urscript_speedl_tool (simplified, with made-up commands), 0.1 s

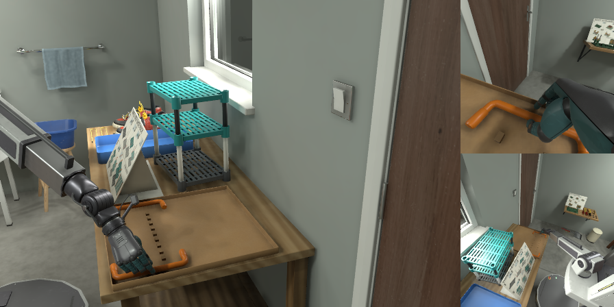R -236 709 984, 47 87 18, 34 0 -94, 9, tips 15 28 122, 15 67 123, 6 36 87, -9 31 78, -18 32 71. Base. Camera 738, -1 36 93, 100 2 0

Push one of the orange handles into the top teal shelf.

speedl(in_tool([-0.013, -0.006, 0.032, 0.00, 0.00, 0.00]), a=5)
rq_move(230)
set_thumb([0.000, 0.000, 0.000])
set_index([0.000, 0.000, 0.000])
set_middle([0.000, 0.000, 0.000])
set_ring([0.000, 0.000, 0.000])
set_little([0.000, 0.000, 0.000])
set_base([0.000, 0.000, 0.00])
